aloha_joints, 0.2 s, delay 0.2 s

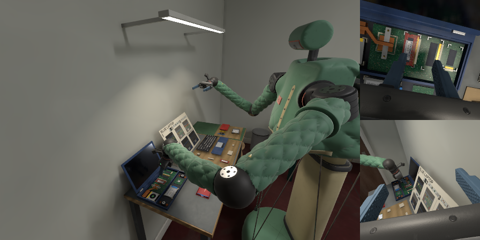R joints 0 49 26 124 -74 59 -34, 635 -442 475, 62 77 -14, 78 -63 2, 110. L joints 71 39 -92 96 -120 64 44, 844 136 83, 30 -10 -95, -32 -95 0, 42. Torso joints 798. Base. Camera 583 939 771, 15 -91 -38, -99 -14 -6
[1.240, 0.684, -1.603, 1.673, -2.094, 1.112, 0.774, 0.38, -0.003, 0.857, 0.454, 2.163, -1.284, 1.024, -0.602, 1.00, 0.798, 0.000, 0.000, 0.000]

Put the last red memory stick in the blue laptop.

[1.226, 0.690, -1.626, 1.872, -2.192, 1.190, 0.953, 0.38, 0.000, 0.857, 0.449, 2.160, -1.286, 1.023, -0.603, 1.00, 0.799, 0.000, 0.000, 0.000]
